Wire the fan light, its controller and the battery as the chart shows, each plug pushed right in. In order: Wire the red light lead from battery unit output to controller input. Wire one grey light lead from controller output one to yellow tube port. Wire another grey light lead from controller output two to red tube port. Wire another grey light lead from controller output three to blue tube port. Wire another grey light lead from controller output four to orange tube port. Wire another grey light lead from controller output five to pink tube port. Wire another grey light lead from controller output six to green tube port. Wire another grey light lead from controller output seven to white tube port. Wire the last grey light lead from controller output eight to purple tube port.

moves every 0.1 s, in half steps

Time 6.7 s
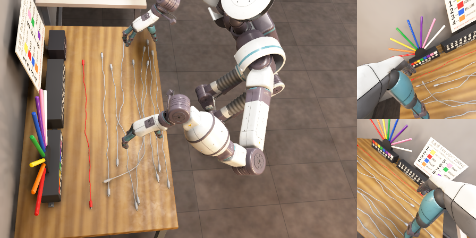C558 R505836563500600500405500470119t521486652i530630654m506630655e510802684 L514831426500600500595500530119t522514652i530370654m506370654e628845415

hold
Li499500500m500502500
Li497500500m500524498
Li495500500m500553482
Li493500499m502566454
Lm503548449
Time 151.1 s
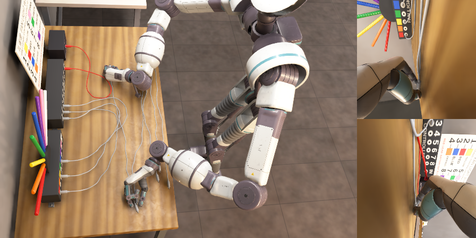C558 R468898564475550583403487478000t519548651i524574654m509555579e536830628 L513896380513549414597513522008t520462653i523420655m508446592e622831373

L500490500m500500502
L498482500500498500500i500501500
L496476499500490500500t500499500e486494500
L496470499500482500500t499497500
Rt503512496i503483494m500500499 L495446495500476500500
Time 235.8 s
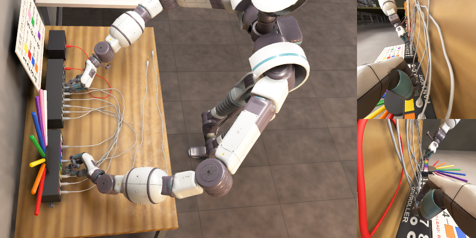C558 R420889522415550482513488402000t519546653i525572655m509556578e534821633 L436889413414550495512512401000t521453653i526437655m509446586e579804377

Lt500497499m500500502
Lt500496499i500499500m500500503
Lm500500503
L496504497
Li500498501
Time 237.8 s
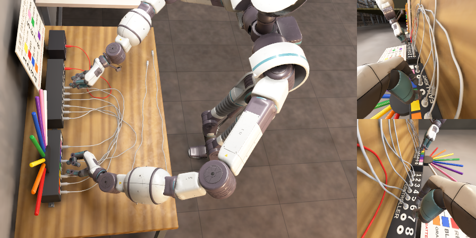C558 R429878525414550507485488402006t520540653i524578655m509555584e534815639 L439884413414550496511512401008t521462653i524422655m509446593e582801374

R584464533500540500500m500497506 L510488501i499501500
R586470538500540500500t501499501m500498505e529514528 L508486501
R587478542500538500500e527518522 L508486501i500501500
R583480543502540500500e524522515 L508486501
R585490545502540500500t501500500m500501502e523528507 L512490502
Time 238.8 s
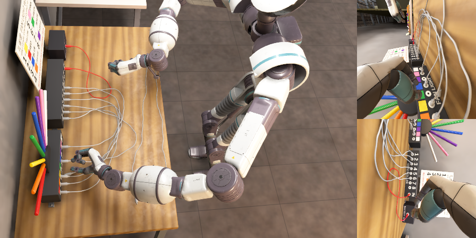C558 R475870551440551561424488436006t521539653i524577655m509554593e548826648 L444878413414550496512512401006t521461653i524423655m509446593e587796370

R582508549502542500500e516538486 L512490502
R580512549502540500500e518538484 L512492502500502500500
R580516549502540498500e520540486 L514498502
R569512543502536500500e518534486 L510494501
R550514533502528500500e518530488
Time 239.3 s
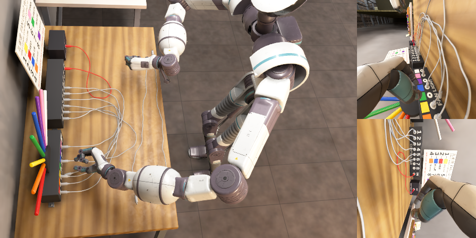C558 R497873565463551578407488464006t521539653i524577655m509554593e554835646 L447876414414550496511511401006t521461653i524423655m509446593e590794368

R533510523502520500500e530542488 L502502500
R528510516502516500500e558568485 L500502500
R530512516502514500500e583586483
R532510520502516500500e594586478 L500500500
R535512525502518500500e603588471
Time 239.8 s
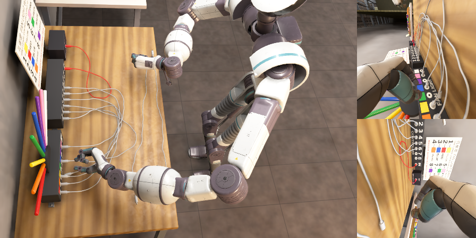C558 R505875570476552582403489479006t521539653i524577655m509554593e570852642 L447877414414550496511511401006t521461653i524423655m509446593e590794368

R540516530502522500500e610586464
R542518530504522501500e606576460
R537516525504520503500e592560462
R532516520502518502500e575546465
R521510513502512500500e552530475
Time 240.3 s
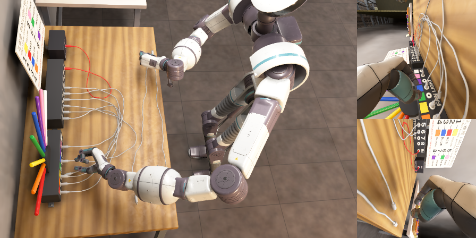C558 R516879578492552585401489498006t521539653i524577655m509554593e596870633 L447877414414550496511511401006t521461653i524423655m509446593e590795368

R509504507e530516484
Re515508494
R502504500502500500500
R500500500
hold
hold
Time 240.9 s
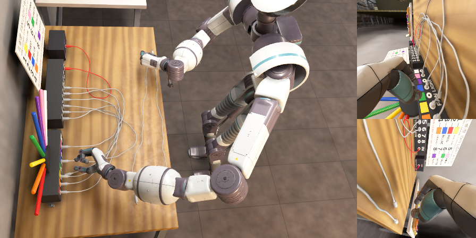C558 R517879578493550586401489499006t521539653i524577655m509554593e600872631 L447877414414550496511511401006t521461653i524423655m509446593e590795368

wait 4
L500498500
L502498500
hold
hold
hold
L498506502500498500500t500501500i499498500
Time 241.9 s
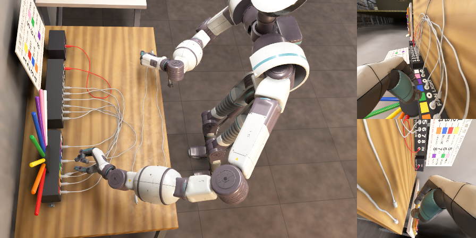C558 R517879578493550586401489499006t521539653i524577655m509554593e600872631 L448877414414550496511511401006t521461653i524423655m509446593e591794368

L497516504500496500500
L497528504500492500500i500499500
L496536503500490500500
L496540503502488500500
L497540504502488502500
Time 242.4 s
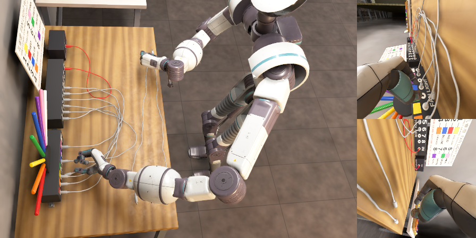C558 R517879578493550586401489499006t521539653i524577655m509554593e600872631 L447884415414551490518512402008t521462653i523422655m509446593e591802370

L500542502500490502500e506542513
L500540502500492500500e502534512
L500532502
L502530502500498500500
L500516500
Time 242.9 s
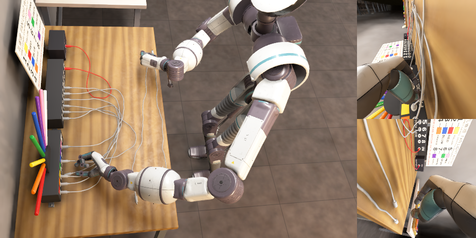C558 R517879578493550586401489499006t521539653i524577655m509554593e600872631 L446894415415550485524512404008t521462653i523422655m509446593e592811373

L500508498
L497508496
L493512491t501501500
L487510488
L484504486
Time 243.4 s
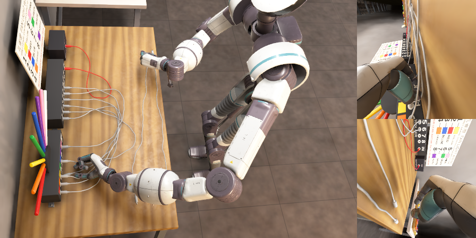C558 R517879578493550586401489499006t521539653i524577655m509554593e600872631 L445896413415550485524512404008t521462653i523422655m509446593e590812374

L481500487
L479500487t501501500i499499500
L479502491
L481502491
L485504494i500501500
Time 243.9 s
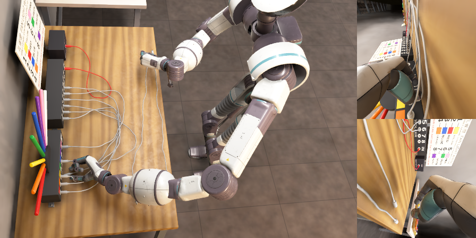C558 R517879578493550586401488499006t521539653i524577655m509554593e600872631 L440896410415550485524512404008t522462653i523421655m509446593e586812376

L486504496
L492506499
L496508499t501502501
Li500499500
hold
